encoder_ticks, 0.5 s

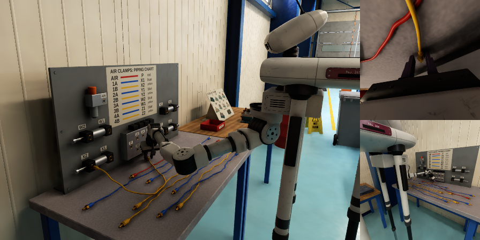R joints -49 72 83 93 -69 -68 -6, 872 -39 880, 40 -28 -87, 58 81 0, 26. Torso joints 664. Base. Camera 63 1070 1443, 46 -85 -24, -88 -48 1
1491,2869,2992,3103,1263,1270,1977,26,664,0,0,2048

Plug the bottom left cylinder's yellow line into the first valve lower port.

1491,2863,2997,3100,1269,1274,1977,26,664,0,0,2048
